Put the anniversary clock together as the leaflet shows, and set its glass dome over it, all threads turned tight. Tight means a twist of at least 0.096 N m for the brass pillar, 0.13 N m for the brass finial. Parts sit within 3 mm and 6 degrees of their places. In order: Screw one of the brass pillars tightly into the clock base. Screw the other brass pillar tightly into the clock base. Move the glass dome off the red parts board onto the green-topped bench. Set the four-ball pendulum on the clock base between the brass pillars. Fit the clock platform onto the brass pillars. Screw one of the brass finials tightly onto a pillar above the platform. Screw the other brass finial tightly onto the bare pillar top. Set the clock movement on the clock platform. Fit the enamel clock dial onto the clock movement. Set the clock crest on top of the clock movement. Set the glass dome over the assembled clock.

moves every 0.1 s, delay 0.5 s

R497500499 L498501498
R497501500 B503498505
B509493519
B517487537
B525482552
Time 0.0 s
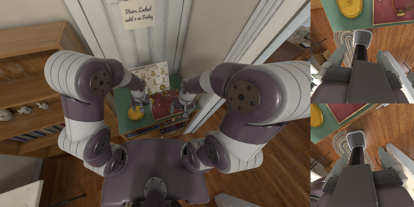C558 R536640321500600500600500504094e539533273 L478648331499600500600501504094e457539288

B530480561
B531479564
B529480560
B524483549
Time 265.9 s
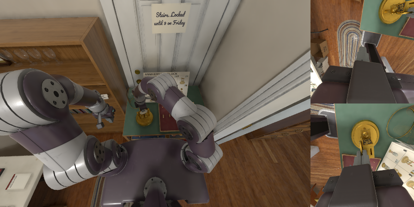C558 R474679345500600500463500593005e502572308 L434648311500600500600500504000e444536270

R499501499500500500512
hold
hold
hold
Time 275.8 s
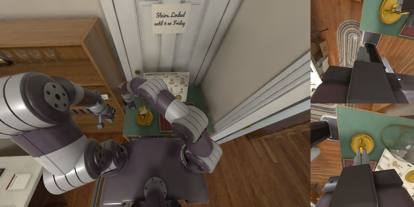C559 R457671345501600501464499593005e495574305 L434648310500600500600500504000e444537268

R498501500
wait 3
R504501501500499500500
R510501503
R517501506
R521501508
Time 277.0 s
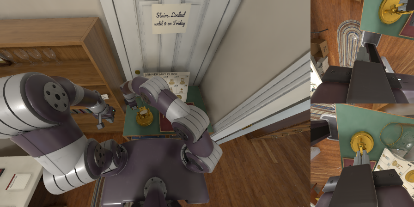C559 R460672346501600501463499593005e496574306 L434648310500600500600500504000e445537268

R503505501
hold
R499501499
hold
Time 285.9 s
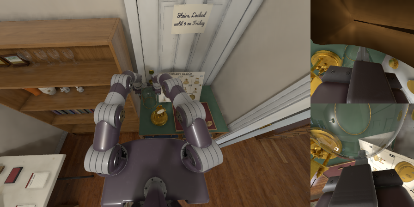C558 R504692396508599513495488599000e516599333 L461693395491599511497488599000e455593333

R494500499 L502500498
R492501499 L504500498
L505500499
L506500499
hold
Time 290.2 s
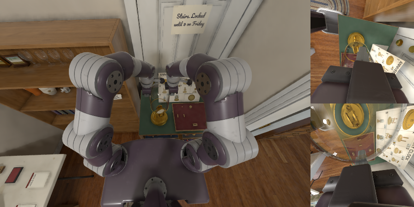C558 R526642355509599512497488599000e531546294 L484643353489599511497489599000e463545296

R490530499 L507528502
R490523499 L507522502
R491516498 L507514502
R491508498 L507505503
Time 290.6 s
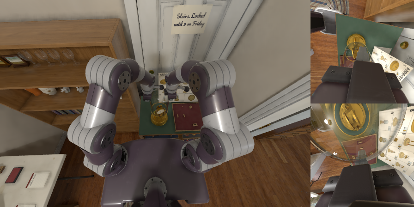C558 R526657354509599512497488599000e529552301 L484658352489599511497489599000e466552303

L507500502
hold
hold
hold
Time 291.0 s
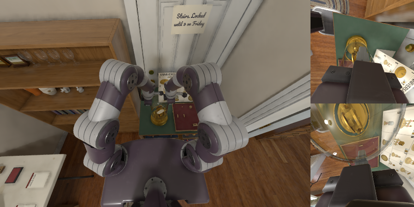C558 R526669354509599512497489599000e528558306 L484670352489599510497489599000e468557307

R491504502 L507502505
R491509503 L508507507
R491514502 L508512506
R491518500 L508515505
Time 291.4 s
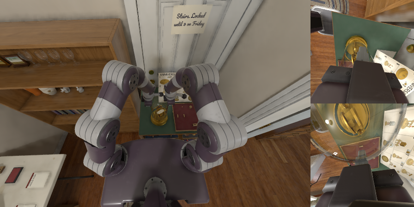C558 R526670354509599512497488599000e528558306 L484671352489599510497489599000e468558308

R491521499 L507519503
R490522499 L507520503
R490519499 L507517503
R491515498 L508513503
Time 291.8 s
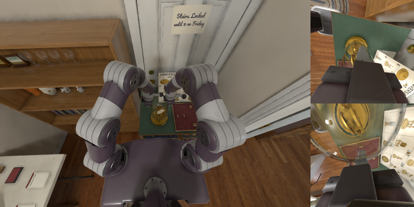C558 R526672355509599512497488599000e528560308 L484673353489599510497489599000e469560309

R491510499501498502500 L508508503
R491508499 L508505503
R490506499 L507503503
R490505498 L507502502
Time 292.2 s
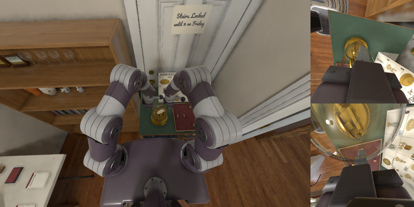C558 R526682355510599512497489599000e526567313 L484683353489599510497490599000e471567314

R490504497 L507501501
R491503496 L508501501
hold
hold
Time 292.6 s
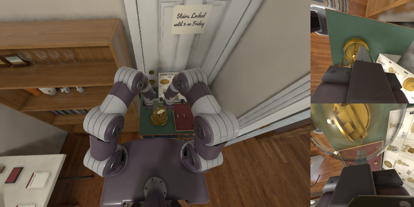C558 R526686355509599512496488599000e526569314 L484687353489599510497489599000e471569315

hold
hold
hold
R490501499 L507499503
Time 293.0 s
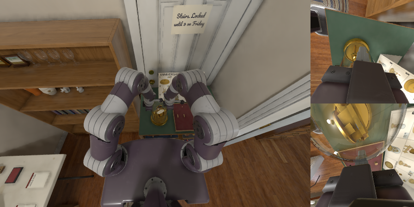C558 R527688354509599512496488599000e526571314 L484689352490599510497489599000e472570315

R490502499 L507500503
hold
hold
hold
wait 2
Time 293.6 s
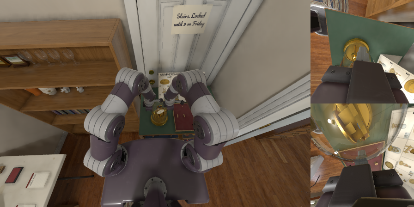C558 R526688354509599512496488599000e526571314 L484689352490599510497489599000e472571315

R493501500 L504499503
R497501500 L500499503
R503500499 L493499502
R511499498500500501510 L485499499501500499510
R515497496500500500507 L481497496500500499507
R515494493500500500515 L482492494500500500512
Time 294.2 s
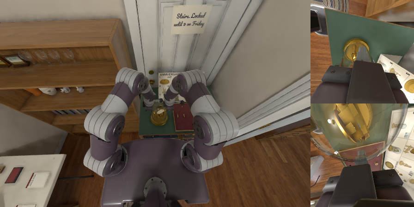C558 R526688355509599512496488599000e526571314 L484689352490599510497489599000e472571316

R510485487 L487484488
R506477481500500500524 L491476482500500500529
R504472477 L493471477
R503470475499500499518 L493470476500500500526
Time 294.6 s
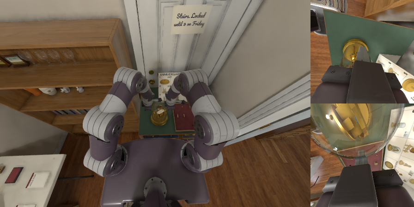C558 R530687355507599513496488599010e529569314 L480688353492599512498488599010e468569315

R503470476 L493470476
R502472478499500499509 L494471478499500500510
R501477482 L495477482
R500484486 L495484487
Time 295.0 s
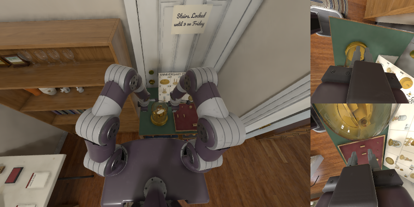C558 R535681350507599513496487599039e532563309 L476682348492599512498488599030e465563311

R499492492 L496491493
hold
hold
hold
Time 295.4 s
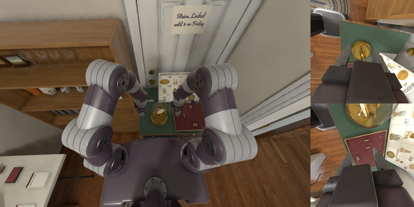C558 R537668342507599513496487599066e534552298 L474668339492599513498487599066e462551300

hold
hold
hold
L498501500
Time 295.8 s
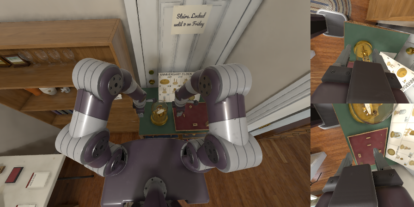C558 R538663338508599513496488599066e535548293 L474663336492599512497487599066e460547295

hold
hold
hold
hold
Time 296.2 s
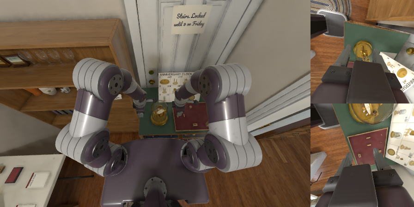C558 R538663338508599512496488599066e535548293 L474663336492599512497488599066e460547295

R497501498
hold
hold
hold
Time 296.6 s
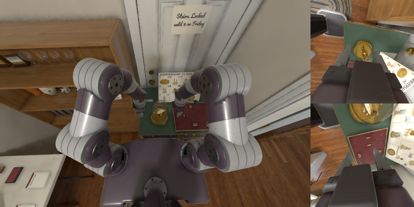C558 R538663338508599512496488599066e535548293 L474664336492599512497488599066e460547295

hold
hold
hold
hold
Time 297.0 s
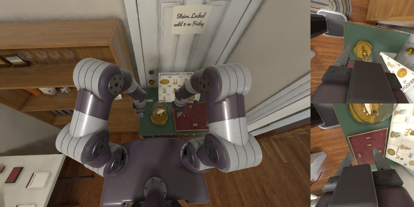C558 R538663338508599512496488599066e535548293 L474664336492599512497488599066e460547295

hold
hold
